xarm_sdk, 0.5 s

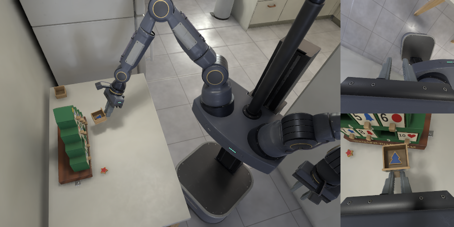R 470 -466 110, 51 -1 -86, -19 -98 -11, 13. L 235 322 295, 0 0 -100, 0 -100 0, 25. Base. Camera 743 190 1012, -45 -41 -80, -74 67 7
right.set_servo_cartesian([470.1, -466.4, 109.9, -173.0, -29.7, -14.6])
right.set_gripper_position(99)
left.set_servo_cartesian([235.4, 322.1, 294.9, -179.9, -0.3, 0.2])
left.set_gripper_position(192)
base.move(0.0, 0.0, 0.0)

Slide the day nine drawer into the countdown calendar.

right.set_servo_cartesian([506.7, -421.1, 72.5, -176.5, -29.8, -26.4])
right.set_gripper_position(61)
left.set_servo_cartesian([235.9, 322.6, 294.6, -180.0, -0.2, 0.2])
base.move(0.1, -0.1, 0.0)
